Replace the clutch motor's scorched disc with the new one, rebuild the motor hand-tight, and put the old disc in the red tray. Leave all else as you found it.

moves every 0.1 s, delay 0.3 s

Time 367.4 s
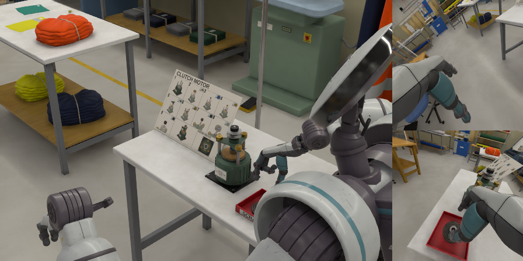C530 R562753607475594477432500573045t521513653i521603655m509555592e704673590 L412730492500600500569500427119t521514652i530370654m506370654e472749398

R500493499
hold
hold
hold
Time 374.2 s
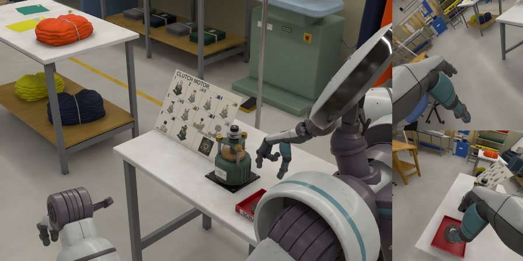C530 R563741604475594477432500574046t521513653i522603655m508555593e707667587 L412730492500600500569500427119t521514652i530370654m506370654e472749398

hold
hold
hold
hold
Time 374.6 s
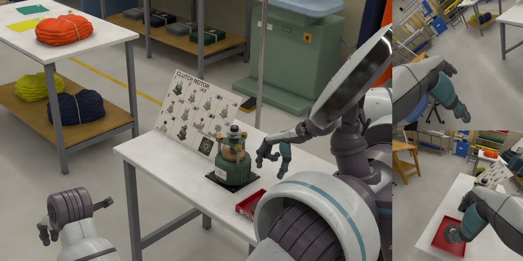C530 R563741604475594477432500574046t521513653i522603655m508555593e707667587 L412730492500600500569500427119t521514652i530370654m506370654e472749398

hold
hold
hold
hold
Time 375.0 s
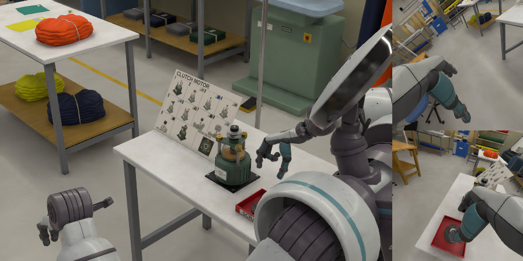C530 R563741604475594477432500574046t521513653i522603655m508555593e707667587 L412730492500600500569500427119t521514652i530370654m506370654e472749398

hold
hold
hold
hold
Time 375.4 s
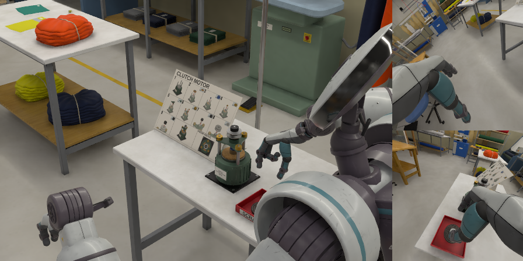C530 R563741604475594477432500574046t521513653i522603655m508555593e707667587 L412730492500600500569500427119t521514652i530370654m506370654e472749398

hold
hold
hold
hold
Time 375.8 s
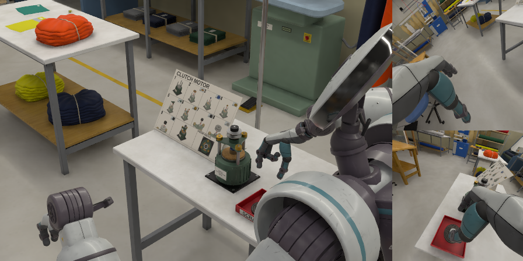C530 R563741604475594477432500574046t521513653i522603655m508555593e707667587 L412730492500600500569500427119t521514652i530370654m506370654e472749398

done
